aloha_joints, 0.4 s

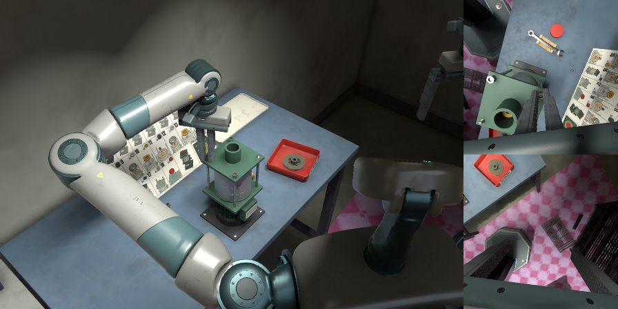R joints 147 55 -114 108 -53 104 -130, 455 -344 419, 1 0 -100, 0 -100 0, 128. L joints 111 49 -91 110 -72 99 -139, 539 266 265, 0 0 -100, 36 93 0, 12. Torso joints 618. Base. Camera -313 318 1088, 71 -10 -69, -14 -99 0
[1.936, 0.864, -1.593, 1.925, -1.261, 1.722, -2.429, 0.09, 2.573, 0.965, -1.987, 1.877, -0.931, 1.821, -2.266, 1.00, 0.618, 0.000, 0.000, 0.000]

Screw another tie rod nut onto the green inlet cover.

[1.938, 0.863, -1.596, 1.924, -1.260, 1.720, -2.395, 0.21, 2.572, 0.965, -1.987, 1.877, -0.931, 1.821, -2.266, 1.00, 0.618, 0.000, 0.000, 0.000]
